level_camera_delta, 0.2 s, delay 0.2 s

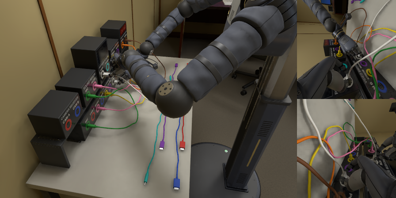R -156 621 952, -72 69 7, -12 -2 -99, 6, tips 19 33 123, 16 62 125, 7 45 63, -10 43 56, -22 42 51. L -174 507 836, -73 66 16, -22 -1 -98, 5, tips 16 -33 124, 15 -62 126, 6 -45 63, -10 -43 56, -22 -42 51. Base. Camera 673, 0 61 79, 100 0 0

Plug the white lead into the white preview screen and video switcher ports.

R496501504500498500494t499531486i506468484m500500500r500500500l501499500 L493501499500502500495t502467484i507535482m500500500r500500500l501501501 B500500500
